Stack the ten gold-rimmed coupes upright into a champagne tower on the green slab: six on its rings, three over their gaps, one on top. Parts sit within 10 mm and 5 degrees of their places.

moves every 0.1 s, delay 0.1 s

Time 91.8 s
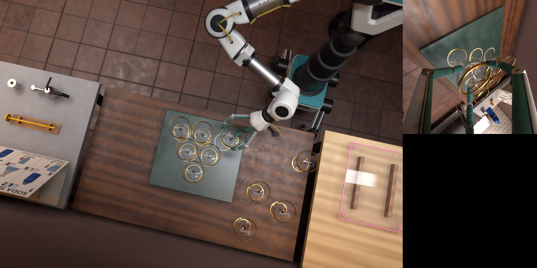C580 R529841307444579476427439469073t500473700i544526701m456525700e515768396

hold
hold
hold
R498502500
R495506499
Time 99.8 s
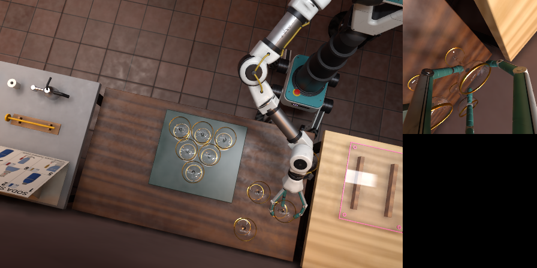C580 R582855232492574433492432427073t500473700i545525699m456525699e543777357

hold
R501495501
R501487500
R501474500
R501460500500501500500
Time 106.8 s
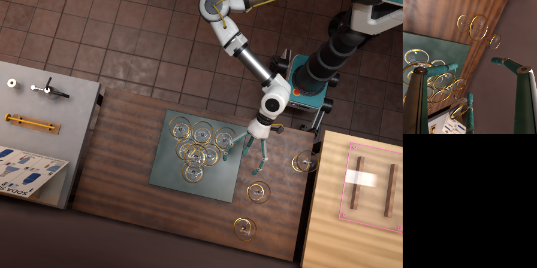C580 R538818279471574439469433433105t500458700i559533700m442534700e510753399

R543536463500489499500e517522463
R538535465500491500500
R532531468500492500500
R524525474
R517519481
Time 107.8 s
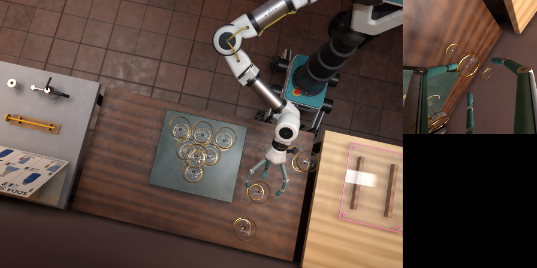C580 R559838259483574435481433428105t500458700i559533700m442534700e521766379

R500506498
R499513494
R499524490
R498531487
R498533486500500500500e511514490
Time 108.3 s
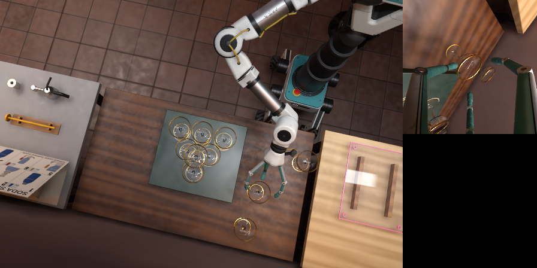C580 R558843257483574435481433428105t500458700i559533700m442534700e522768378

R497530487e510512491
R499524490e509509492
R499518493
R500510496
hold
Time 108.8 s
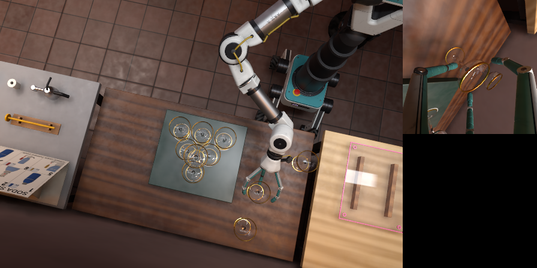C580 R557854252483574435481433428105t500458700i559533700m442534700e526773374

hold
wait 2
Rt500508500i491495501m509495501
hold
Rt500508500i491495501m509495501
Rt500507500i493496500m507496500
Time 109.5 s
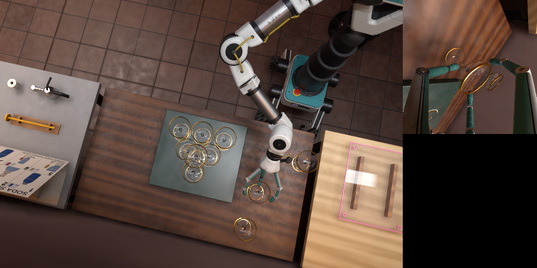C580 R557855252483574435481433428091t500464700i552530700m448530701e527773374

Rt500507500i494497500
Ri496498499m504497499
Rt500503500i496498499m503498499
Ri495498499m504498499
Ri494498499m505498499
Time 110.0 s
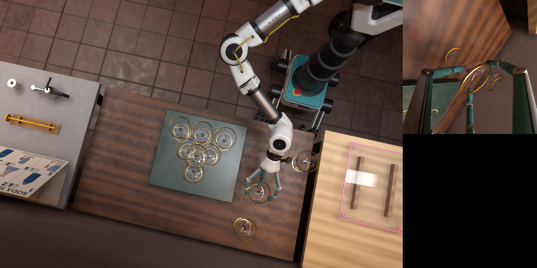C580 R557855252483574435481433428075t500473700i546526700m454526700e527773374

Ri492498499m507497499
Ri491497499m509497499
Rt500500499i490497499
Rt500501499i490498500m510498500
hold
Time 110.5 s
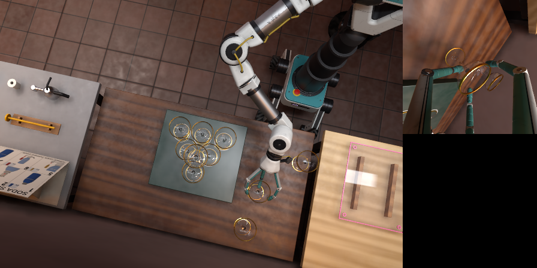C580 R557855252483574435481433428073t500473700i544525699m456525699e527773374

R501494501
R501486501
R500474503
R496462508
R491452517
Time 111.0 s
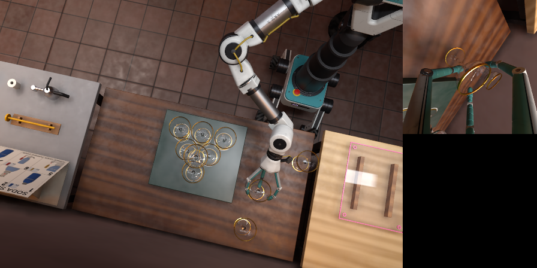C580 R557852252483574435481433428071t500473699i542525700m458525700e526772375

R485446527e475470527
R479445537500501500500e471466538
R474446542
R470451546501501500500
R468454548501501500500
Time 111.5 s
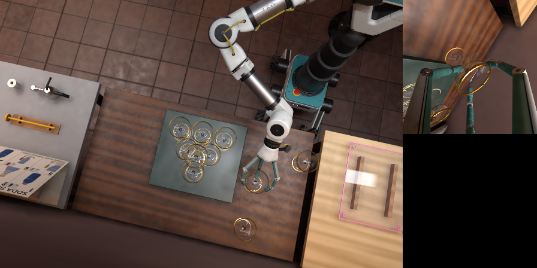C580 R550832263482574435480433429071t500473699i542525700m458525700e516761386

R465457549
R463460551501501500500
R460463550
R458466550501501500500
R454471549
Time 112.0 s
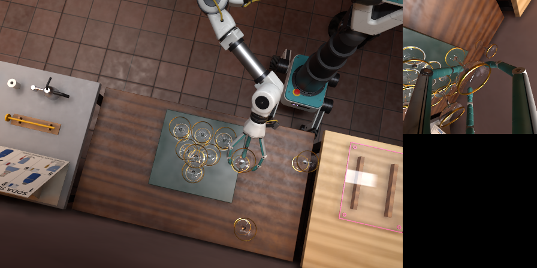C580 R535816282482575436480433428071t500473699i542525700m458525700e508749409

R451475548500502500500
R447480546
R444485544
R441491539501501500500
R438498535
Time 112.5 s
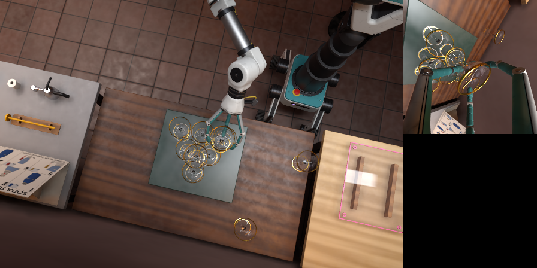C580 R514807301481575437478434428071t500473699i542525700m458525700e508740435

R439506528
R444511521500501500500
R453514514
R465515508
R477512503
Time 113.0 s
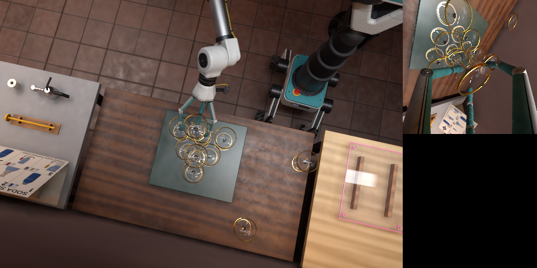C580 R490810311481576437477434428071t500473699i542525700m458525700e510736447

R488508501
hold
R500500501
hold
hold
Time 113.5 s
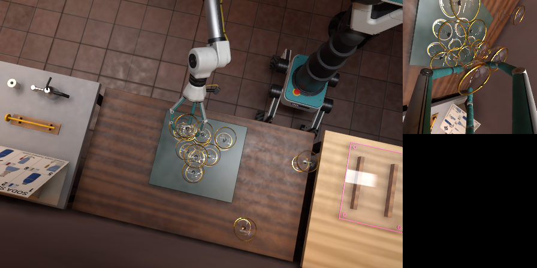C580 R484813312480575437477434428071t500473699i542525700m458525700e510736446

hold
R503501497
R504504493501500500500
R505508490502500500500
R505509490
R504509492
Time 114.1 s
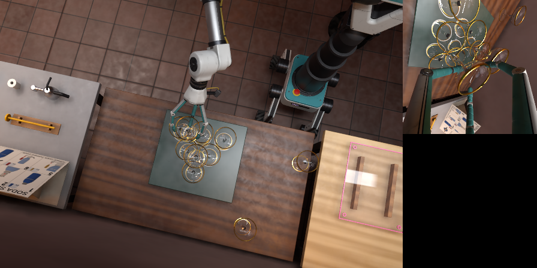C580 R485816310481576438477435427071t500473699i542525700m458525700e510737444

R503509495501500501500
R503507497
R502506499
hold
hold
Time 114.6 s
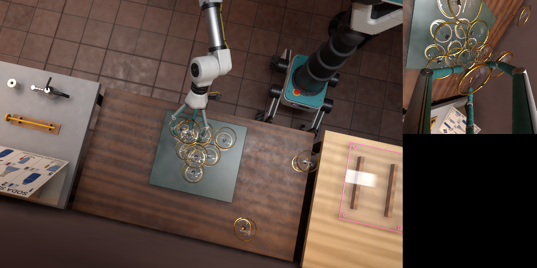C580 R485819308480577439477436426071t500473699i542525700m458525700e509739440

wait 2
Rt500492501i509505500m491505500
hold
Rt500492501i509505500m491505500
Rt500494500i509505500m491505500
Rt500494500i508504500m493504500
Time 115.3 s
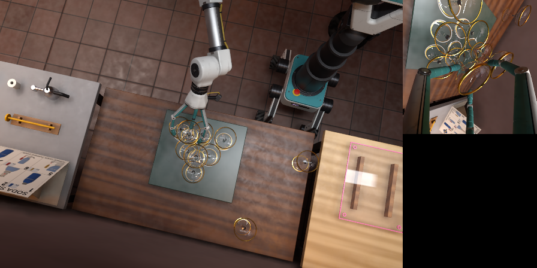C580 R485820308480577439477436426089t500465700i550530700m449530700e509739440

Rt500495500
hold
hold
Rm499500500
hold
Rt500499500
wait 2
R503492503
R505485507
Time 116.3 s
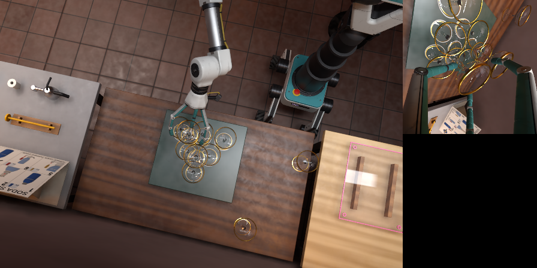C580 R485820308480577439477436426104t500458700i558533700m442533700e509739440

R512477511
R522473515
R538473515500498500500
R552476513500497500500
R563482509500496500500
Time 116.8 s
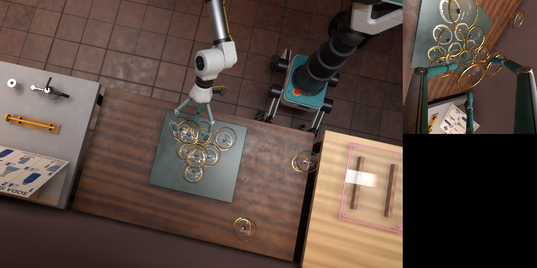C580 R491812312480577439478436427105t500458700i558533700m442533700e510736446

R568487504500496499500
R571493499500495499500
R571498495500494499500
R571503491500494500500
R570506488500493500500
